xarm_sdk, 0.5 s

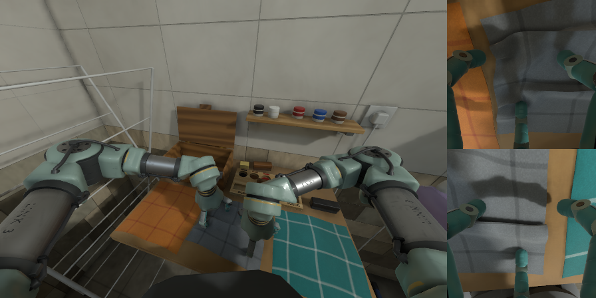R 363 -124 23, 15 -7 -99, -83 -55 -9, 88, tips 0 -54 146, 47 27 147, -41 24 146. L 460 15 24, 15 -8 -99, 5 -100 8, 89, tips 0 54 147, 47 -27 147, -43 -25 147. Base. Head -3 33. Camera 115 -6 532, 83 -5 -55, -6 -100 0
right.set_servo_cartesian([363.2, -123.5, 22.8, -175.0, -8.3, -57.3])
right.set_gripper_position(524)
right.move_thumb(0.0, -53.8, 146.5)
right.move_index(46.5, 26.9, 146.5)
right.move_middle(-41.4, 24.1, 146.2)
left.set_servo_cartesian([459.8, 14.7, 23.6, 175.2, -8.3, 3.5])
left.set_gripper_position(533)
left.move_thumb(0.0, 53.6, 147.0)
left.move_index(46.8, -26.7, 146.8)
left.move_middle(-43.4, -25.5, 146.6)
base.move(0.0, 0.0, 0.0)
head.move(-3.3, 33.2)

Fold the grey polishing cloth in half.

right.set_servo_cartesian([355.4, -120.1, 19.9, -175.1, -8.6, -57.2])
right.set_gripper_position(616)
right.move_thumb(0.0, -53.6, 146.4)
right.move_index(46.8, 27.5, 146.5)
right.move_middle(-61.3, 35.0, 145.6)
left.set_servo_cartesian([452.5, 18.4, 20.4, 175.1, -8.3, 3.5])
left.set_gripper_position(593)
left.move_thumb(0.0, 52.9, 147.0)
left.move_index(47.2, -26.8, 146.8)
left.move_middle(-56.6, -32.1, 145.6)
base.move(0.1, 0.0, 0.0)
